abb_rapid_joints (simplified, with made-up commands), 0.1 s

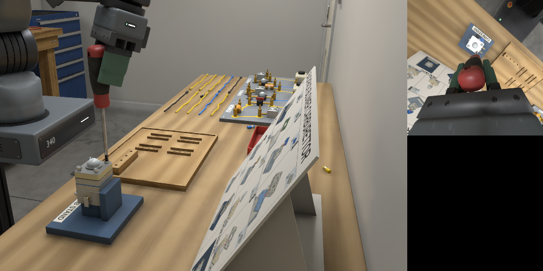R joints 27 19 92 -17 77 116, 430 -244 1082, -24 -19 -95, -67 74 2, 33. Torso joints 504. Base. Camera 707 -832 1221, -18 92 -36, 98 20 1
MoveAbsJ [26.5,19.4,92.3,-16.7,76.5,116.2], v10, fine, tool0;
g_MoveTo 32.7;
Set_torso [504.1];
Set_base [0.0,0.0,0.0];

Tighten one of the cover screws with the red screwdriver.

MoveAbsJ [29.1,24.1,85.5,-11.6,84.3,140.9], v300, fine, tool0;
g_MoveTo 0.0;
Set_base [0.1,0.0,0.0];
